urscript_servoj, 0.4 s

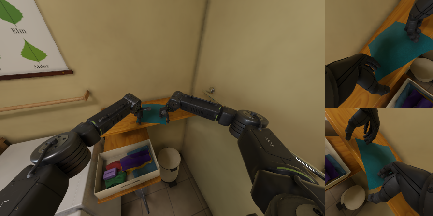R joints 75 47 -77 87 65 -62 28, 621 -223 288, -7 -2 -100, 96 26 -7, 55, tips 13 6 104, 17 73 105, 3 74 105, -11 73 102, -23 75 92. L joints 82 -5 -83 43 60 -62 38, 667 -79 291, -8 1 -100, -96 26 8, 55, tips 13 -6 105, 18 -73 105, 3 -73 105, -11 -74 102, -24 -75 92. Torso joints 804. Base. Head -20 35. Camera 138 -33 750, 76 -28 -58, -34 -94 0
servoj([1.3084, 0.8218, -1.3406, 1.5250, 1.1325, -1.0744, 0.4828]) # right
rq_move(80) # right
set_thumb([0.013, 0.006, 0.104]) # right
set_index([0.017, 0.073, 0.105]) # right
set_middle([0.003, 0.074, 0.105]) # right
set_ring([-0.011, 0.073, 0.102]) # right
set_little([-0.023, 0.075, 0.092]) # right
servoj([1.4334, -0.0866, -1.4537, 0.7579, 1.0526, -1.0878, 0.6637]) # left
rq_move(82) # left
set_thumb([0.013, -0.006, 0.105]) # left
set_index([0.018, -0.073, 0.105]) # left
set_middle([0.003, -0.073, 0.105]) # left
set_ring([-0.011, -0.074, 0.102]) # left
set_little([-0.024, -0.075, 0.092]) # left
set_torso([0.804])
set_base([0.000, 0.000, 0.0000])
set_head([-0.3501, 0.6195])

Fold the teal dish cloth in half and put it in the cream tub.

servoj([1.2998, 0.8205, -1.3761, 1.5153, 1.1243, -1.0321, 0.4938]) # right
set_index([0.018, 0.074, 0.105]) # right
servoj([1.4038, -0.1031, -1.4611, 0.7196, 1.0323, -1.0485, 0.6566]) # left
rq_move(81) # left
set_ring([-0.011, -0.073, 0.102]) # left
set_base([0.000, 0.000, -0.0001])
